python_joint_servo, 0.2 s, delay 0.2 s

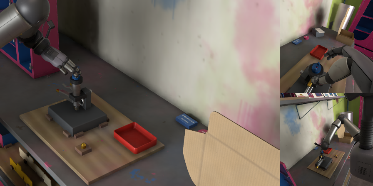R joints 132 25 44 125 76 89 10, 472 -135 229, 57 -1 -82, 2 -100 2, 62, tips 13 2 105, 20 76 106, 5 76 105, -9 34 55. Torso joints 825. Base. Camera -291 -1358 1003, 57 64 -51, 76 -64 4
arm.servo_j([2.302, 0.441, 0.776, 2.182, 1.330, 1.550, 0.182])
arm.gripper.move(0.062)
arm.move_thumb(0.013, 0.002, 0.105)
arm.move_index(0.020, 0.076, 0.106)
arm.move_middle(0.005, 0.076, 0.105)
arm.move_ring(-0.009, 0.034, 0.055)
torso.move(0.825)
base.move(0.000, 0.000, 0.000)

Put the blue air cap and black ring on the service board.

arm.servo_j([2.325, 0.396, 0.764, 2.321, 1.225, 1.644, 0.524])
arm.move_thumb(0.012, 0.001, 0.105)
arm.move_index(0.020, 0.077, 0.106)
arm.move_middle(0.005, 0.077, 0.105)
